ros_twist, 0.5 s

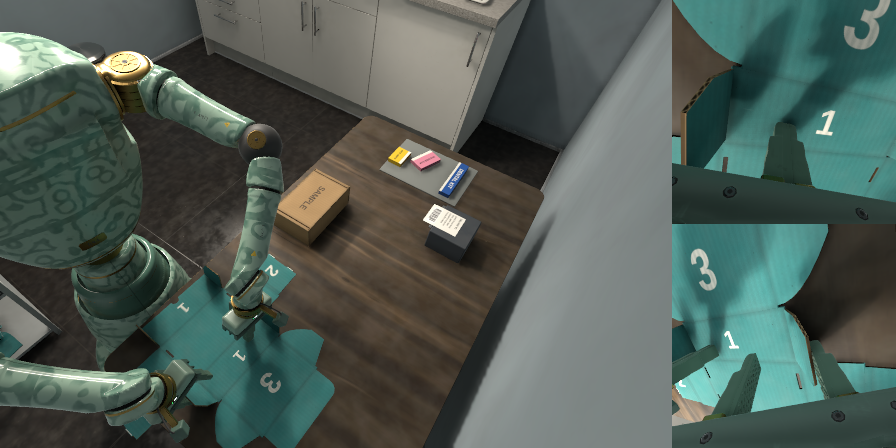R 562 6 48, -5 41 -91, 16 -90 -41, 52. L 524 158 16, 4 -17 -98, 18 -97 18, 0. Base. Camera 919 33 945, -43 44 -79, 68 73 4

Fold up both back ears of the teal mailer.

right_twist: {linear: {x: -0.009, y: 0.066, z: 0.011}, angular: {x: -0.04, y: 0.00, z: 0.00}}
right_gripper: {position: 0.018}
left_twist: {linear: {x: 0.000, y: 0.000, z: 0.000}, angular: {x: 0.00, y: 0.00, z: 0.00}}
left_gripper: {position: 0.000}
cmd_vel: {linear: {x: 0.000, y: 0.000}, angular: {z: 0.000}}
